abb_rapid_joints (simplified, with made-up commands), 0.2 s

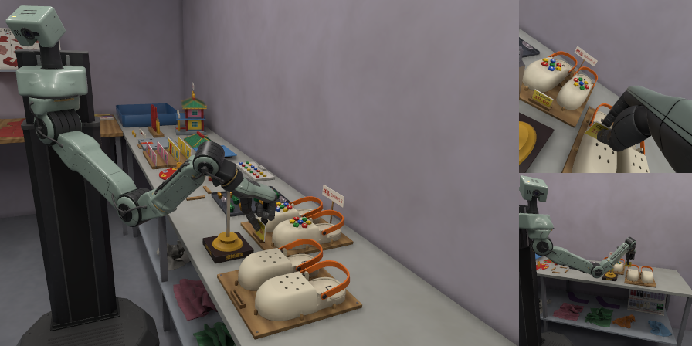R joints -36 56 78 33 -99 -34, 583 525 156, 1 13 -99, 8 99 13, 0, tips 20 47 148, 22 64 151, 8 54 76, -13 51 68. Torso joints 443. Base. Camera 1526 113 667, -87 37 -33, 38 92 4
MoveAbsJ [-36.1,55.6,78.1,32.6,-99.2,-34.1], v10, fine, tool0;
g_MoveTo 0.0;
Set_thumb [19.7,46.8,148.3];
Set_index [22.1,63.9,150.7];
Set_middle [8.4,53.7,75.7];
Set_ring [-13.3,51.2,67.9];
Set_torso [442.9];
Set_base [0.0,0.0,0.0];

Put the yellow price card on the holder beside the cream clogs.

MoveAbsJ [-32.0,56.7,73.7,33.5,-98.0,-38.2], v300, fine, tool0;
g_MoveTo 0.3;
Set_thumb [20.5,55.2,145.7];
Set_index [23.2,55.9,147.8];
Set_middle [8.4,53.7,75.6];
Set_ring [-13.3,51.3,68.4];
